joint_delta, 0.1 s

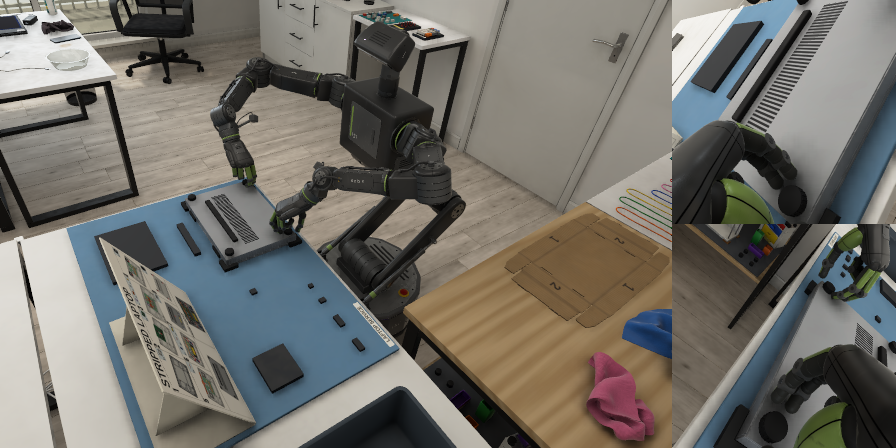R joints 99 47 -104 92 127 -60 -60, 472 -146 59, 0 0 -100, -6 100 0, 36, tips 15 21 125, 24 72 126, 6 72 125, -10 40 66, -21 39 60. L joints 113 51 -120 119 69 -44 49, 467 149 58, -1 0 -100, -87 50 0, 36, tips 15 -21 124, 24 -72 125, 7 -72 126, -10 -40 66, -22 -39 60. Torso joints 256. Base. Camera 983 1070 954, -46 -62 -64, -83 55 7

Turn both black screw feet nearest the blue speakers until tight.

R486438520403554356296499t500500500i500501500m500500500r500500499l500500500 L484459535532402343790501t500500500i500500500m500500500r500500500l500500500 T496 B500500500
